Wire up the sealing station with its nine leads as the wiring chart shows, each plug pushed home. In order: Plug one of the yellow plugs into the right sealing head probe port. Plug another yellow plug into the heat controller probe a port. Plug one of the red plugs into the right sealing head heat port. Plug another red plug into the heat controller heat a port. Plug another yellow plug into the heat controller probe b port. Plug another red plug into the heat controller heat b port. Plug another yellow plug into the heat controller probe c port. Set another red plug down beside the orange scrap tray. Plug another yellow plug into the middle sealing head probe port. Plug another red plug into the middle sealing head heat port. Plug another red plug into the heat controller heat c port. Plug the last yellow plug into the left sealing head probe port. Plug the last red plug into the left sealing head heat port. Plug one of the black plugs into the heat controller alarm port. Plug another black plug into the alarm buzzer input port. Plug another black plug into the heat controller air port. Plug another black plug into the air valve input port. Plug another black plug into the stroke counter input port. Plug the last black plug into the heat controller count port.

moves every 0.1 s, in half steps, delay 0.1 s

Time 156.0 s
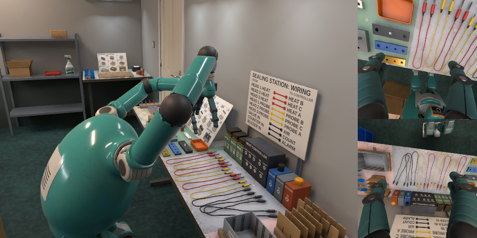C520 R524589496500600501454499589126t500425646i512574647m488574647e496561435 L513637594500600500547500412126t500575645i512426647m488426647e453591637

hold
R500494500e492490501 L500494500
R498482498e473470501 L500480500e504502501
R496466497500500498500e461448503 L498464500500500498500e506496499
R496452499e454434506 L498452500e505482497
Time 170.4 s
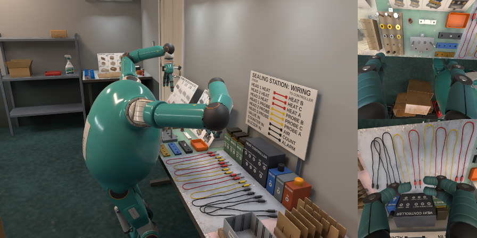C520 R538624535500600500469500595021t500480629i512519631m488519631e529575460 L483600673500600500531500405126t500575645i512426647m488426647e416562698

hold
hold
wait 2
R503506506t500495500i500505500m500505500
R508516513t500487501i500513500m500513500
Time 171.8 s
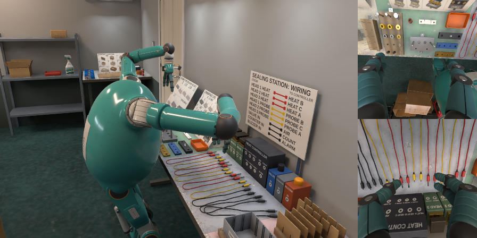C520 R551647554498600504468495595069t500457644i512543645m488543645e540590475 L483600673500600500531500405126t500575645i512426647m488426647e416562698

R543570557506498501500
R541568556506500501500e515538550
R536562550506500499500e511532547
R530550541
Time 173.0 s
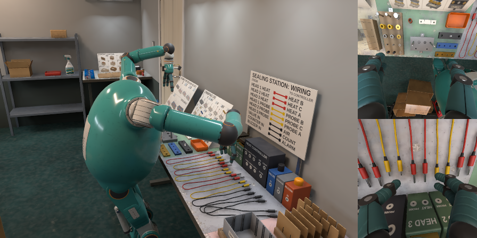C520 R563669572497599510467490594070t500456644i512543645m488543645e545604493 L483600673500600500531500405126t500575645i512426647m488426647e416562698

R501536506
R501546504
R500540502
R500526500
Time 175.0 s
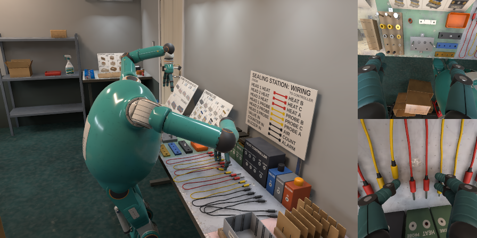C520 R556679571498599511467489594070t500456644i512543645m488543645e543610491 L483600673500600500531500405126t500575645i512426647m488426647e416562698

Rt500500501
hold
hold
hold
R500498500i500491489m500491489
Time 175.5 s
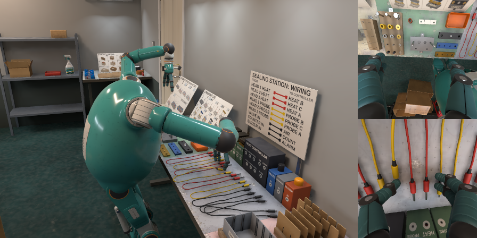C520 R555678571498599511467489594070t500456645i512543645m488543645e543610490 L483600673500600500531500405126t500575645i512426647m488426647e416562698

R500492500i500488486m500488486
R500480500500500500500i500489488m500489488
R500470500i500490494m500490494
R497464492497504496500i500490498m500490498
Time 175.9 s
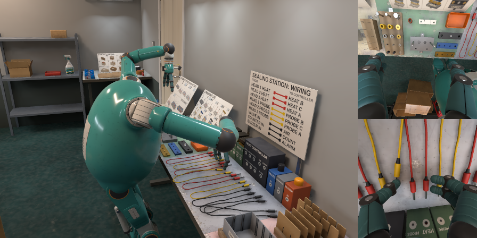C520 R555677571497599511467489594058t500456645i512531632m488531632e543609490 L483600673500600500531500405126t500575645i512426647m488426647e416562698

R493466481493508495500i500492500m500492500
R488478466491510494500t500508499i500499499m500499499
R484490456491510494500t500490501i500497500m500497500e495480472
R486498458493510495500t500491501i500495500m500495500
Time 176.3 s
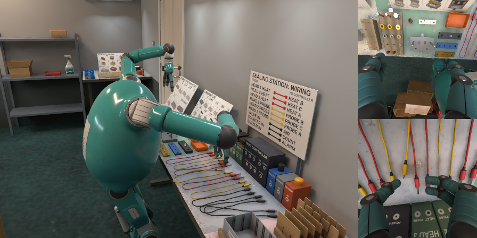C520 R554670567501600507472494596047t500458645i512522631m488522631e543605488 L483600673500600500531500405126t500575645i512426647m488426647e416562698

R490500467493508495500i500495500m500495500
R492502477t500496500i500497500m500497500
R496500487498502498500t500496500
R497500494t500496500
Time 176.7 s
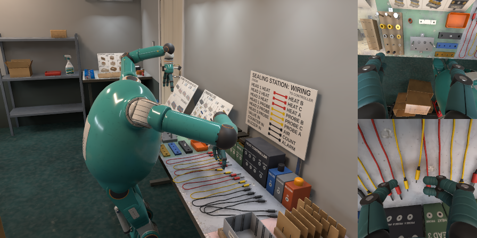C520 R551670559505600502477499597052t500449646i512518630m488518630e542603483 L483600673500600500531500405126t500575645i512426647m488426647e416562698

Rt500495502i500496499m500496499
Rt500509503i500491496m500491496
Rt500525501i500487493m500487493
Rt500525499i500489494m500489494
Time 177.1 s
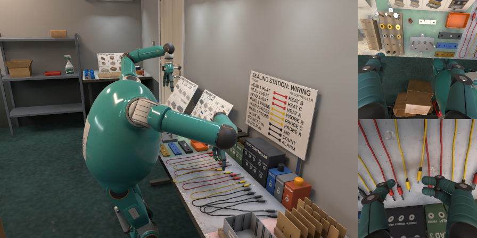C520 R551670559506600502477499597051t500446648i512514629m488514629e542603482 L483600673500600500531500405126t500575645i512426647m488426647e416562698

Rt500517498
Ri500498500m500498500
Rt500470499i500513507m500513507
Rt500472499
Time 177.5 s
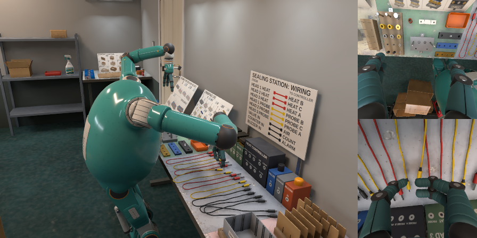C520 R551670559505600502477499597016t500471647i512504624m488504624e542603482 L483600673500600500531500405126t500575645i512426647m488426647e416562698

hold
hold
Rt500497499
Rt500497500
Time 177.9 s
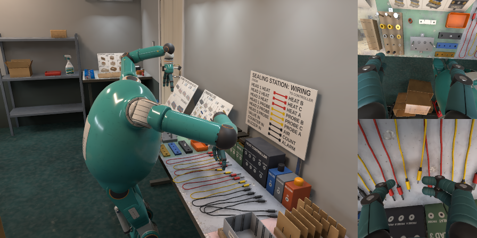C520 R551670559505600502477499597056t500444646i512517631m488517631e542603482 L483600673500600500531500405126t500575645i512426647m488426647e416562698

Rt500502503i500494497m500494497
Rt500516504i500489494m500489494
Rt500526503i500487493m500487493
Rt500522500
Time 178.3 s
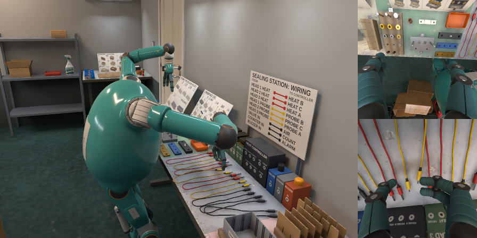C520 R551670559505600502477499597041t500451649i512510627m488510627e542603482 L483600673500600500531500405126t500575645i512426647m488426647e416562698

Rt500514499i500496499m500496499
hold
Ri500500501m500500501
Rt500501499
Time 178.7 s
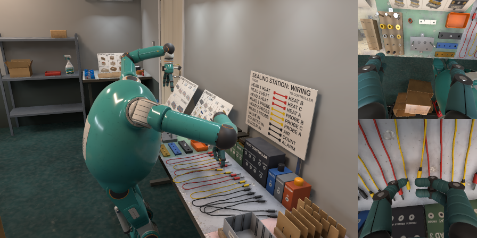C520 R551670559505600502477499597017t500470648i512504625m488504625e542603482 L483600673500600500531500405126t500575645i512426647m488426647e416562698

hold
Rt500466497i500514506m500514506
Rt500473498
hold
Rt500495498
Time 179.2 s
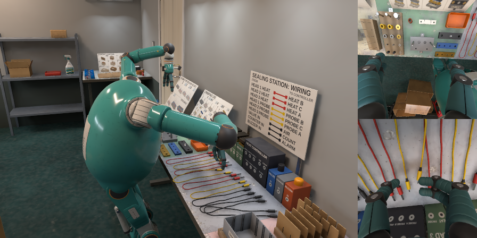C520 R551670559505600502477499597049t500447647i512513629m488513629e542603482 L483600673500600500531500405126t500575645i512426647m488426647e416562698

hold
Rt500498500
Rt500497503i500496498m500496498
Rt500512504i500490495m500490495
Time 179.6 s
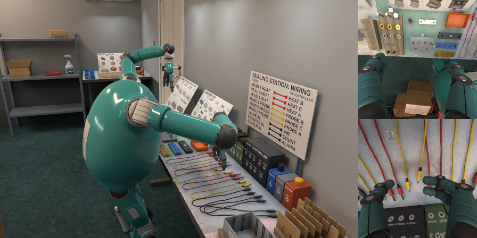C520 R551670559505600502477499597058t500442646i512517630m488517630e542603482 L483600673500600500531500405126t500575645i512426647m488426647e416562698

Rt500527503i500486493m500486493
Rt500525501
Rt500516499i500495498m500495498
Rt500507498
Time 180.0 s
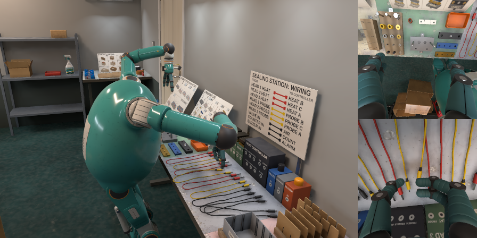C520 R551670559505600502477499597022t500465649i512504624m488504624e542603482 L483600673500600500531500405126t500575645i512426647m488426647e416562698

hold
hold
hold
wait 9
R501506504500506500500
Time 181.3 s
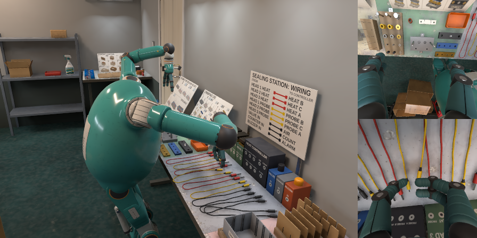C520 R551670559505600502477499597017t500470648i512504624m488504624e542603482 L483600673500600500531500405126t500575645i512426647m488426647e416562698

R501514508502510500500
R501530508504518499500
R501542504506524499500
R500548500506522501500
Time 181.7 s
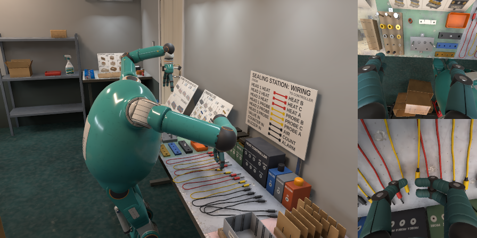C520 R551674560506600503487497599017t500470648i512504624m488504624e542605483 L483600673500600500531500405126t500575645i512426647m488426647e416562698

R502546498504514499500
R500538498502508500500
R498534498i500496500m500496500
R498534500t500498502
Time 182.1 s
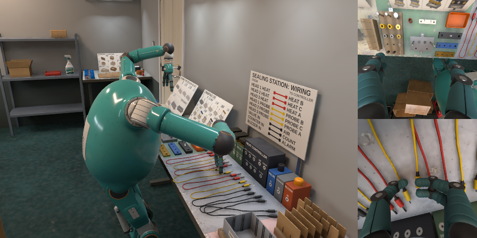C520 R552680560507600504497496600015t500471645i512504624m488504624e540609482 L483600672500600500531500405126t500575645i512426647m488426647e416561698

Rt500486499i500511506m500511506
Rt500512480i500516506m500516506
Rt500514479
Rt500514482
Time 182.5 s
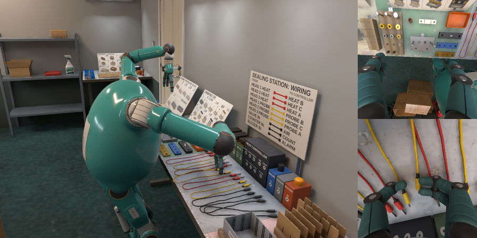C520 R551683560505600503497497600020t500476634i512513629m488513629e541610483 L483601673500600500531500405126t500575645i512426647m488426647e416562698

Rt500505491m500503501
R498500500500500500500t500500502m500502501 L500502500
Rt500498507
Rt500497507
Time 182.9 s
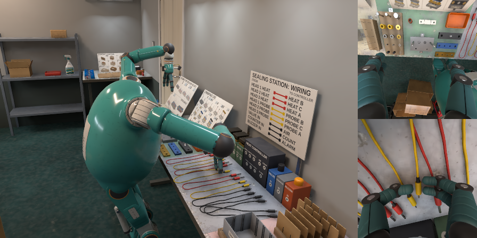C520 R551684560506600504497496600016t500484624i512517630m488517631e540612483 L483600673500600500531500405126t500575645i512426647m488426647e416562698

Rt500498504 L500502500
Rt500499502
hold
Rt500500501
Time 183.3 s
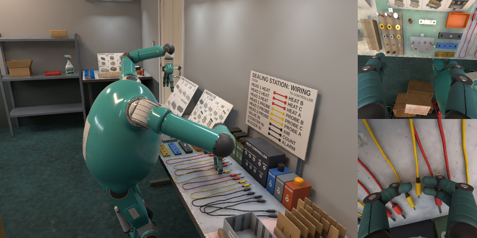C520 R551684560506600505497496600019t500481629i512517630m488518631e540612483 L483600673500600500531500405126t500575645i512426647m488426647e416562698

hold
R500500500502500500500t500504501i500496501m500496500
Rt500505500m500495500
Ri500495500m500495500
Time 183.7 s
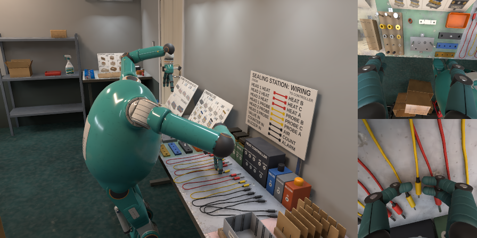C520 R551684560506600505497495600015t500483630i512516631m488516631e540612483 L483600673500600500531500405126t500575645i512426647m488426647e416562698

Rt500504500i500494500m500495500
Rt500503500i500494500m500495500
Rt500501500i500495500m500497500
Rt500503498i500497498m500497498
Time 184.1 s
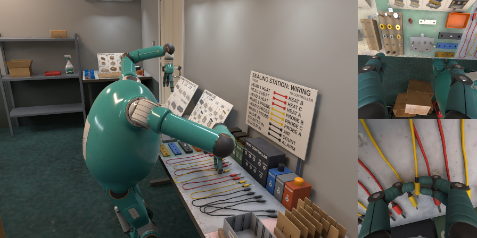C520 R551684560506600505497495600007t500487630i512510631m488511631e540612482 L483600673500600500531500405126t500575645i512426647m488426647e416562698

Rt500510493i500491494m500491494
Rt500516488i500487491m500486491
Rt500517488i500485491m500485492
hold
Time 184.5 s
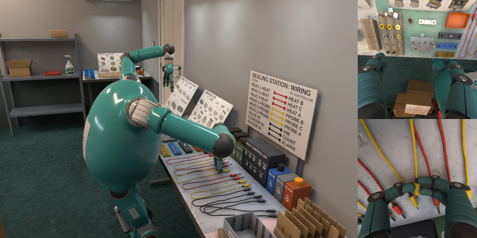C520 R551684560506600505497495600004t500488628i512509630m488510630e540612482 L483601673500600500531500405126t500575645i512426647m488426647e416562698

R502496500
R502488500t500517488m500485491
R500472500500498500500
R500458500500494500500
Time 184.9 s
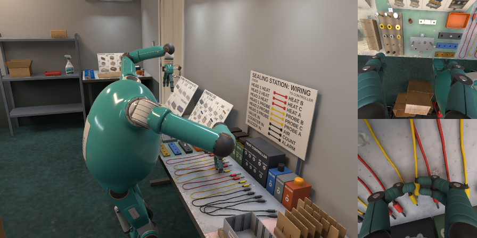C520 R551682560506600505497495600004t500488629i512508631m488510630e540611482 L483601673500600500531500405126t500575645i512426647m488426647e416562698

R505444505498488500500
R514440510498482500500
R539454523498478502500
R559478534496476503500
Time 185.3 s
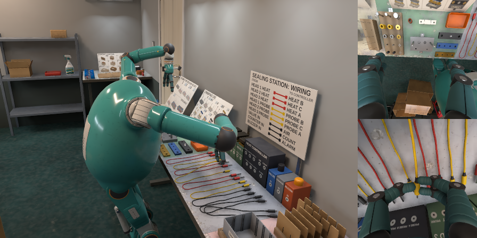C520 R554670561505600505486496599004t500488629i512508631m488510630e541605483 L483600673500600500531500405126t500575645i512426647m488426647e416562698

R564502537496476501500
R557518532496478501500
R540528521498484500500
R526530511500490498500
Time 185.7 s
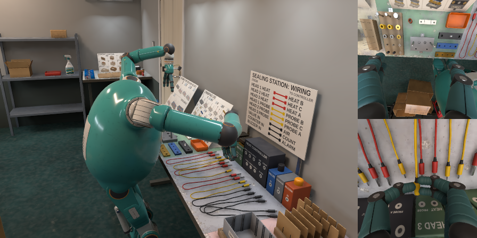C520 R566671569503600503470499595004t500488629i512508631m488510630e545605493 L483601673500600500531500405126t500575645i512426647m488426647e416562698

R519520505
R515506505
hold
hold
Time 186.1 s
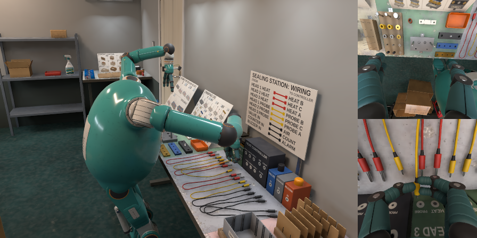C520 R570675570504600503467499594004t500488629i512508631m488510630e545607496 L483600673500600500531500405126t500575645i512426647m488426647e416562698

hold
hold
R502500502500498500500
R507500505500498498500
R507498507499498496500
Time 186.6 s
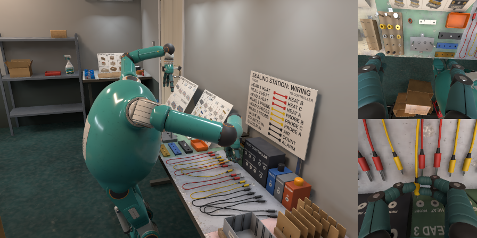C520 R570675570504600503467499594004t500488629i512508631m488510630e545607496 L483601673500600500531500405126t500575645i512426647m488426647e416562698

R508498509499496496500
R508498509501496496500
R507498507
R509498504
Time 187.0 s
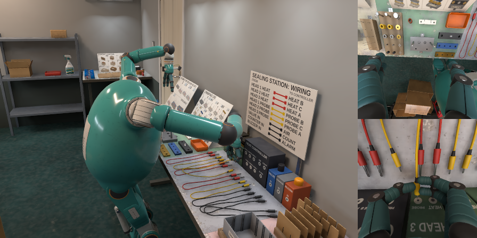C520 R572675572507600503465500594004t500488629i512508631m488510630e545607498 L483601673500600500531500405126t500575645i512426647m488426647e416562698

R511498504
R511500504
R511500504
R513498504
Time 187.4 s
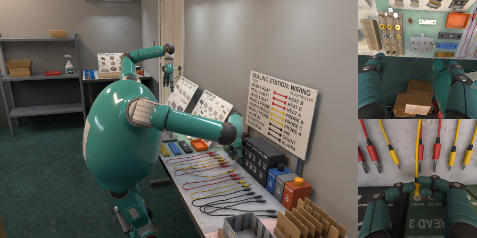C520 R574674573507600503465500593004t500488629i512508631m488510630e545607499 L483601673500600500531500405126t500575645i512426647m488426647e416562698

R513498506
R515498505
R515496505
R517494505
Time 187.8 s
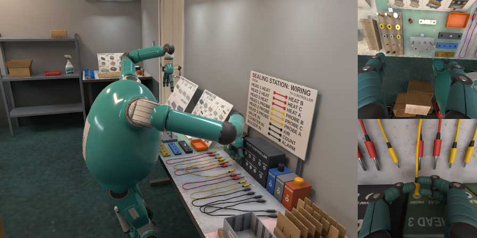C520 R575674573507600503464500593003t500488629i512508631m488509630e546607501 L483600672500600500531500405126t500575645i512426647m488426647e416562698

R521494506
R524494508
R521494506
R521494506
